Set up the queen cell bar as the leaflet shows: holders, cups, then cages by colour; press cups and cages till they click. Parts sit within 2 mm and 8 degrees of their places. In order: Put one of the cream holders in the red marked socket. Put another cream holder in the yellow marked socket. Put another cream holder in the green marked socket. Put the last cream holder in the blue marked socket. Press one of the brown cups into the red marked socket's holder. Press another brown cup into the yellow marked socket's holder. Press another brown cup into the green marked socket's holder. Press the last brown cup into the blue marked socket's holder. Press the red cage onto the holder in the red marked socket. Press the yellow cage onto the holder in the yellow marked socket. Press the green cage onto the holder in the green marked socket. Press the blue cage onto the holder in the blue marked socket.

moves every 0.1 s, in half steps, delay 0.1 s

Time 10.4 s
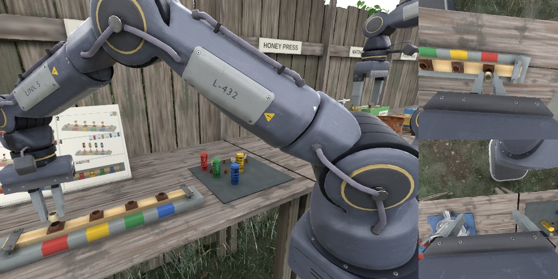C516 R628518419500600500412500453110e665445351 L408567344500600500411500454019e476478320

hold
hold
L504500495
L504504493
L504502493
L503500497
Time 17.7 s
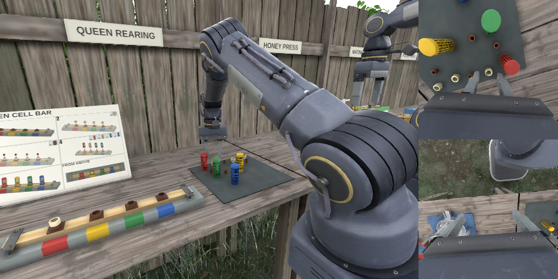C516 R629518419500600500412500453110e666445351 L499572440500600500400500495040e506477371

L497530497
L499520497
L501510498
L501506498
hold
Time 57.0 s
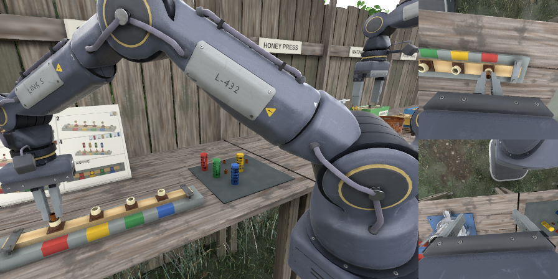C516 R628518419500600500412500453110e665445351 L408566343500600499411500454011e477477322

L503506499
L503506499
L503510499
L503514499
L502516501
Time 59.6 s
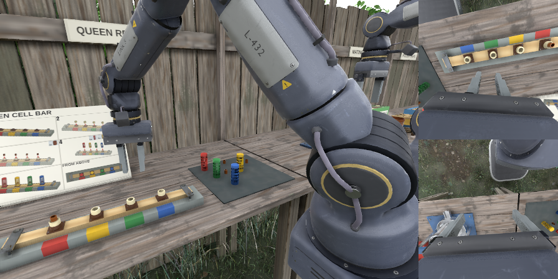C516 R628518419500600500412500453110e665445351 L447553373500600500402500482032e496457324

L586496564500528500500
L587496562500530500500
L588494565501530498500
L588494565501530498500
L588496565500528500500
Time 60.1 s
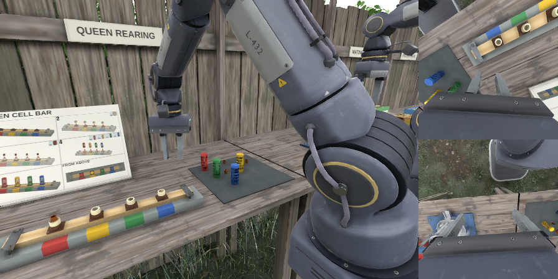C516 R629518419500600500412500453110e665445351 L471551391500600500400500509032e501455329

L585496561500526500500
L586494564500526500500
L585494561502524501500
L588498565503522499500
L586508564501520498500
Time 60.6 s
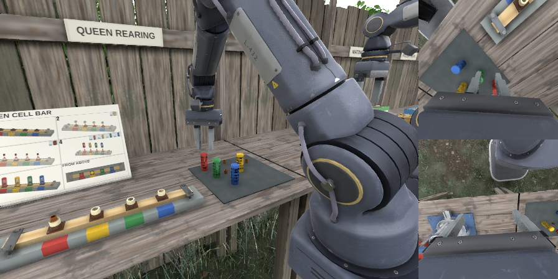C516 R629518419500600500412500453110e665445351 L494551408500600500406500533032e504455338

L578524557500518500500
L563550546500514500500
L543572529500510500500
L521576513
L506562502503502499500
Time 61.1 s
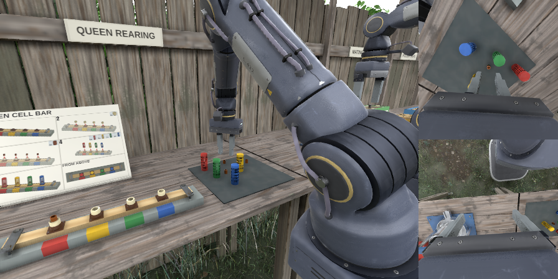C516 R629518419500600500412500453110e666445351 L511563421500600499411500546032e507461354

L499542497
L501526498e491516510
L501512498
L501506498
hold
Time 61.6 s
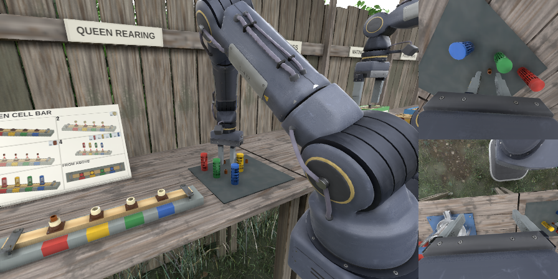C516 R629518419500600500412500453110e666445351 L511572421500600500411500546032e505466359

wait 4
L499500497
hold
hold
hold
L496514499
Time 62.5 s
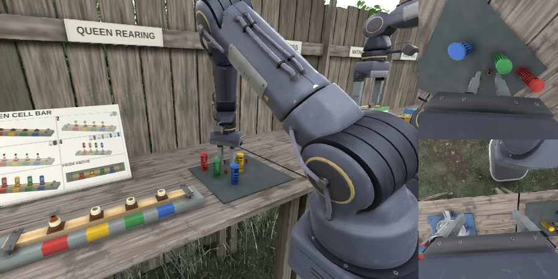C516 R629518419500600500412500453110e666445351 L511573421500600500411500546032e505466359

L494528500
L496528501
L500520500
L501510498
L501506498
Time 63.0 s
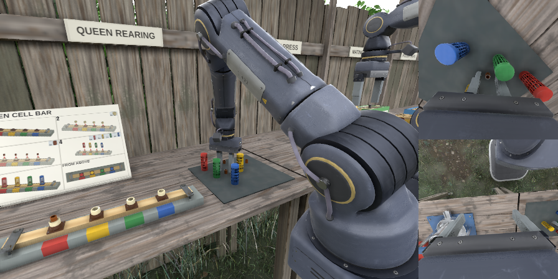C516 R629518419500600500412500453110e666445351 L510579421500600500411500546032e504469362

hold
hold
L501498498500502500475
hold
hold
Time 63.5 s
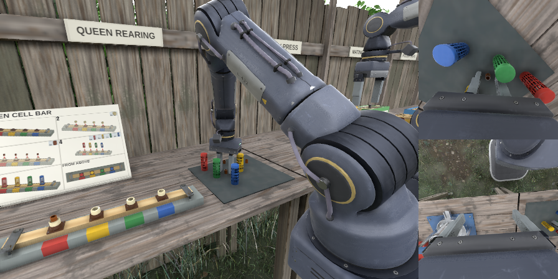C516 R629518419500600500412500453110e666445351 L510579421500600500412500547032e504470362

hold
hold
hold
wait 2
L501496498
L501480498
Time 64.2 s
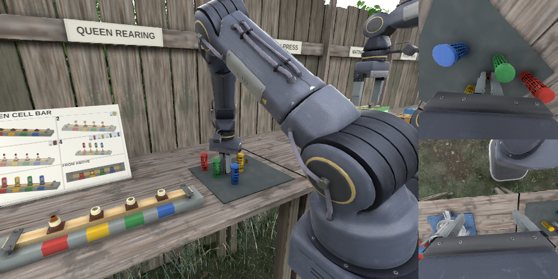C516 R629518419500600500412500453110e666445351 L510579421500600500412500547011e504470362

L501458498500498500500
L501428498500496500500
L497406497500492500500
L482402484500488500500
L464414467500484500500
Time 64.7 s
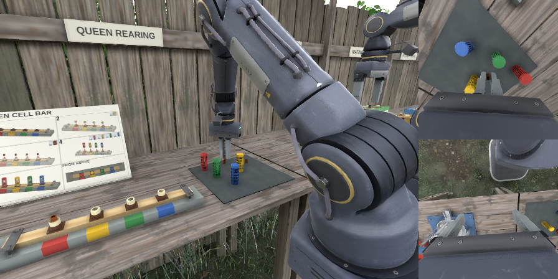C516 R629518419500600500412500453110e666445351 L509562421500600500410500543011e506463356

L442440452500480500500
L424466437498478499500
L414486428498474499500
L414496428500470500500
L415500426499468502500
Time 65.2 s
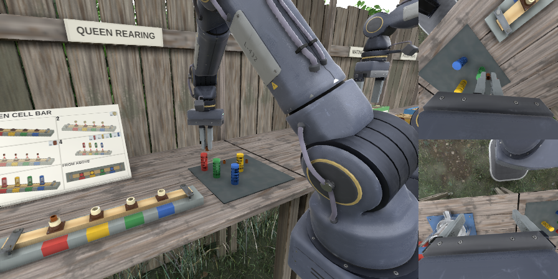C516 R629518419500600500412500453110e666445351 L491551406501600500403501523011e504456339

L414500428499468502500
L415500430500468500500
L416500428500466500500
L416500428499466502500
L414500428499468502500
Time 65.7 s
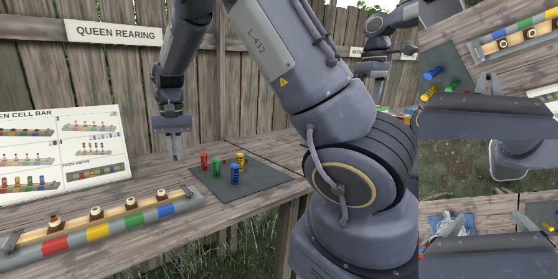C516 R629518419500600500412500453110e665445351 L467551387500600500400500491011e502454328

L414500428500470500500
L416500428500470500500
L417500426500474500500
L416500428499476502500
L414506428499480502500
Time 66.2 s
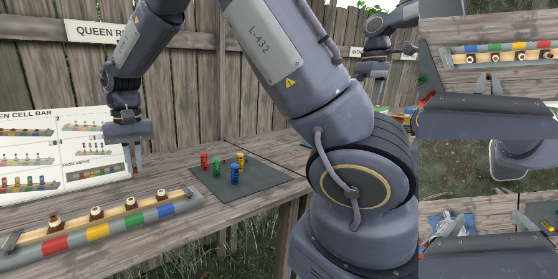C516 R629518419500600500412500453110e665445351 L444552367501600500406501465011e498456323

L421516432500484500500
L438530446500488500500
L457542463499494502500
L477540480
L490530491
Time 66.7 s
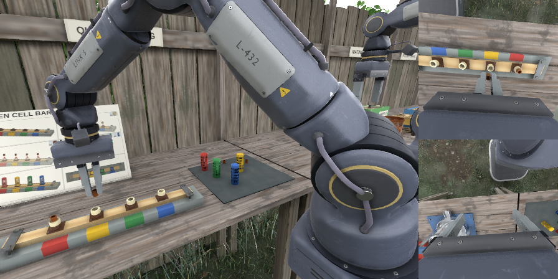C516 R628518419500600500412500453110e665445351 L426559353501600500411500454011e489463322

L499520496
L503512499
L503506499
L503502499
hold
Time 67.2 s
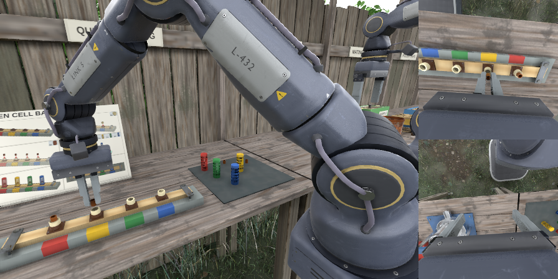C516 R628518419500600500412500453110e665445351 L426564352500600500411500454011e487466323

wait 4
L504498501
hold
hold
hold
L504500495
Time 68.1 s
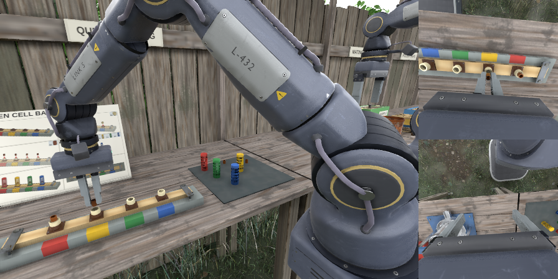C516 R628518419500600500412500453110e665445351 L426564353500600500411500454011e487466323

L505502491
L504502493
L503502497
L503504499
L503508499
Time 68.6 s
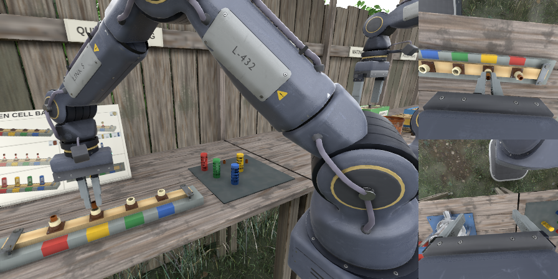C516 R628518419500600500412500453110e665445351 L426565352500600500411500454011e487466323

L503508499
L503508499
L503508499
L503508499
L503512499
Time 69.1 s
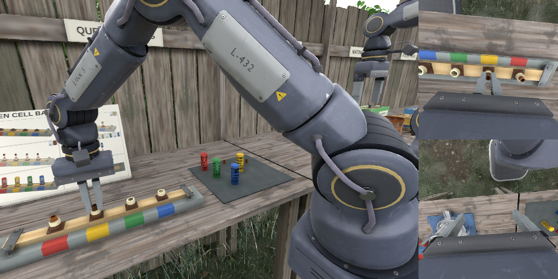C516 R629518419500600500412500453110e665445351 L426567352500600500411500454011e486466323

L503516499
hold
hold
L503506499
L503500499501500498510
L503498499
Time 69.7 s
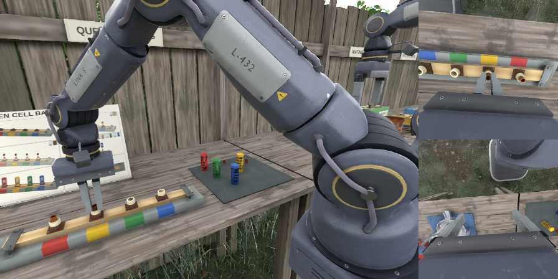C516 R629518419500600500412500453110e665445351 L426567352500600500411499454011e486467323

hold
hold
hold
hold
L503494499500500500511
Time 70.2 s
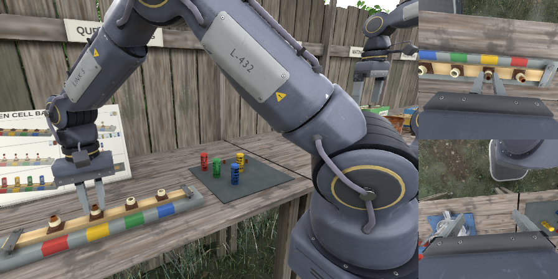C516 R628518419500600500412500453110e665445351 L426567352500600500411500454021e486467323

L503478499
L505462504
L520446521
L539444540
L555460556
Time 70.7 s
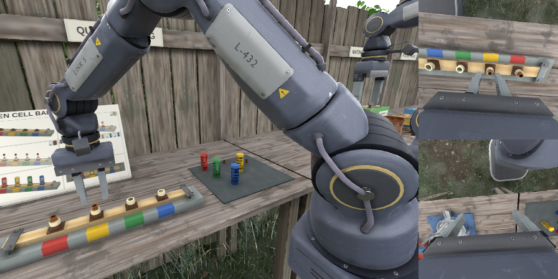C516 R628518419500600500412500453110e665445351 L428560354500600500411500454032e489463322

L569480571
L573494579
L575500579
L575504579
L575504579e510498527
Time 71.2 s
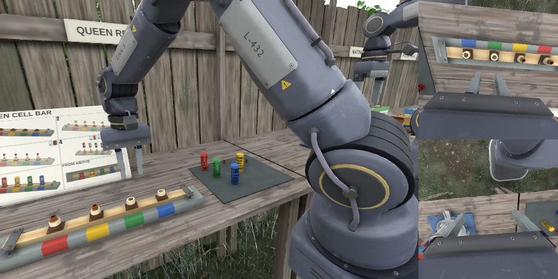C516 R628518419500600500412500453110e665445351 L445555372500600500411500454032e496458327

L575504579
L572504576
L575504579
L572502576
L572502576
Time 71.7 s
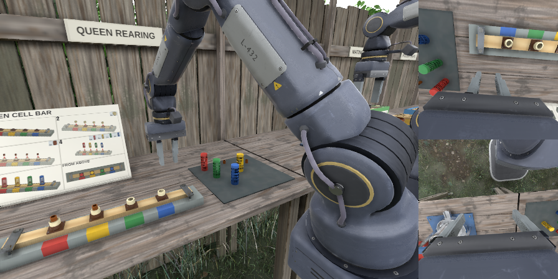C516 R629518419500600500412500453110e665445351 L466557394500600500411500454032e499458337

L575504579
L575504579
L571502578
L573504579
L574504577
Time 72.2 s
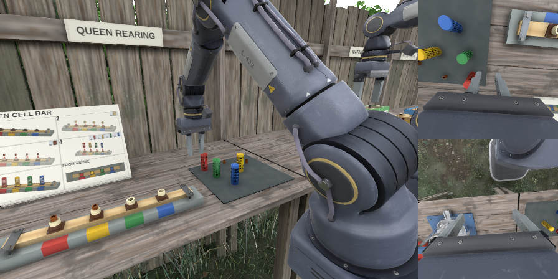C516 R629518419500600500412500453110e666445351 L485558416500600500411500454032e504461351

L572504576
L571506578
L569518573
L566534568
L546546547
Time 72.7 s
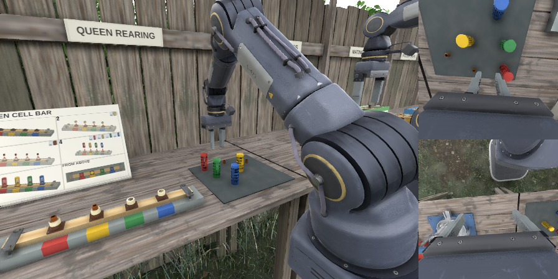C516 R629518419500600500412500453110e666445351 L505561438500600500411500454032e513468367

L524548525
L510538509
L501524503
L499512497
L499506497
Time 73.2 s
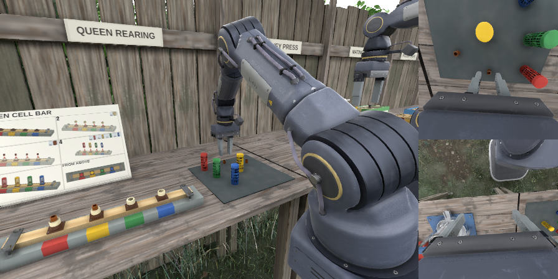C516 R629518419500600500412500453110e666445351 L512571445500600500411500454032e516476376

hold
L501500498
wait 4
L499500497
L497500497
hold
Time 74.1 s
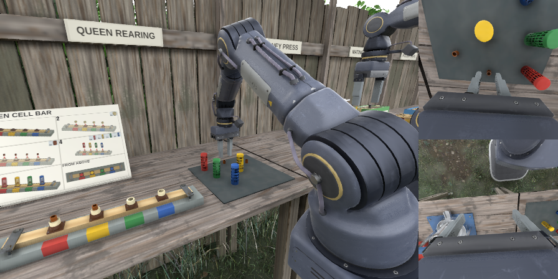C516 R629518419500600500412500453110e666445351 L512573445500600500411500454032e516476376

hold
hold
L498512499
L495526503
L496528501
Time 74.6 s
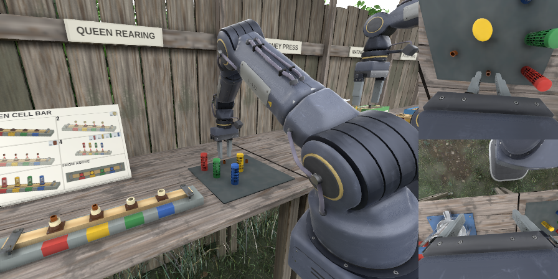C516 R629518419500600500412500453110e666445351 L511575445500600500411500454032e515477377

L498520499
L499512497
L499506497
L501502498
hold
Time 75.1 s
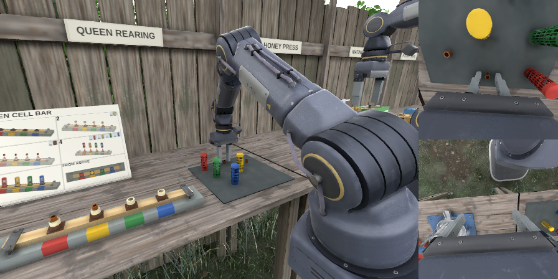C516 R629518419500600500412500453110e666445351 L510579445500600500411500454032e515480378

L501498498500500500475
hold
hold
hold
hold
hold
